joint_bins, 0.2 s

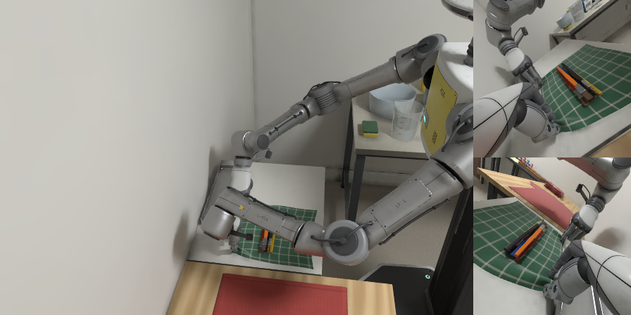R joints 54 23 -57 71 82 -57 -43, 677 3 797, 0 1 -100, 7 100 1, 5, tips 16 35 134, 17 66 136, 7 47 80, -11 43 71. L joints 46 30 -36 66 84 -78 -70, 687 184 797, 0 -1 -100, 6 100 -1, 0, tips 17 -40 134, 17 -63 136, 7 -47 80, -10 -44 71. Torso joints 763. Base. Camera 505 1108 1828, 14 -80 -59, -99 -13 -5

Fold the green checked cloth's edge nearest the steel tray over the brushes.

128 128 128 128 128 128 128 0 129 130 127 129 126 128 128 128 128 128 128 128 128 128 128 128 128 128 128 1 128 126 128 127 125 128 128 128 128 128 128 128 128 128 128 128
